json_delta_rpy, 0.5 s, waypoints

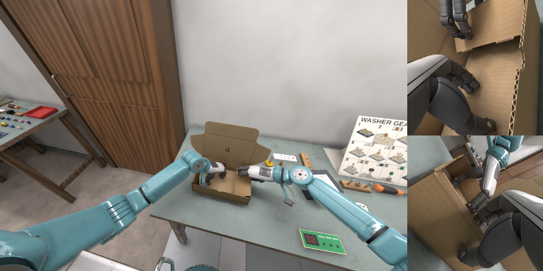R 515 -94 58, 36 30 -89, 4 94 33, 41, tips 15 19 124, 21 75 125, 4 76 124. L 491 44 17, 0 0 -100, -68 74 0, 57, tips 15 -10 124, 21 -81 125, 4 -81 125. Base. Head 13 42. Camera 128 19 632, 72 17 -67, 23 -97 0

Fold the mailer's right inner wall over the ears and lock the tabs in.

{"right": {"position": {"x": 3.7, "y": -3.8, "z": -17.1}, "rotation": {"roll": -12.7, "pitch": -5.1, "yaw": -1.4}, "grip": 0.31, "thumb": {"thumb_x": 0.7, "thumb_y": 6.6, "thumb_z": -0.4}, "index": {"index_x": -0.1, "index_y": -6.4, "index_z": -0.3}, "middle": {"middle_x": 0.0, "middle_y": -3.0, "middle_z": 0.3}}, "left": {"position": {"x": -2.3, "y": 1.9, "z": -9.6}, "rotation": {"roll": 0.1, "pitch": 0.1, "yaw": -0.2}, "grip": 0.58, "thumb": {"thumb_x": 1.0, "thumb_y": -1.2, "thumb_z": 0.2}, "index": {"index_x": 0.0, "index_y": -0.9, "index_z": 0.1}, "middle": {"middle_x": 0.0, "middle_y": -0.7, "middle_z": 0.4}}}
